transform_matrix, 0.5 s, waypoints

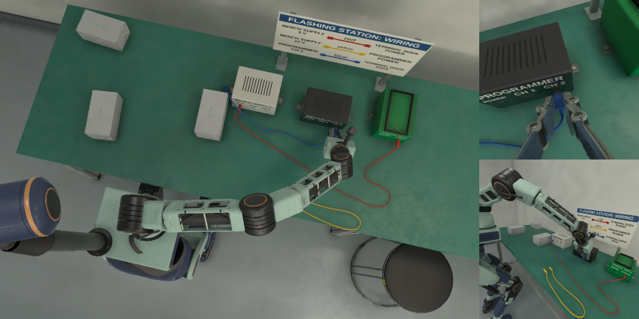R 488 -570 810, 61 0 -79, 1 -100 1, 16. Base. Camera 6 -314 2317, 20 5 -98, 22 -98 0
matrix: 0.794 0.009 0.608 0.488 0.013 -1.000 -0.001 -0.570 0.608 0.009 -0.794 0.810; gripper: 0.016
base: 0.000 0.000 0.000

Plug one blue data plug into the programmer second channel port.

matrix: 0.793 0.009 0.609 0.508 0.013 -1.000 -0.001 -0.570 0.609 0.009 -0.793 0.811; gripper: 0.000
base: 0.000 0.000 -0.001
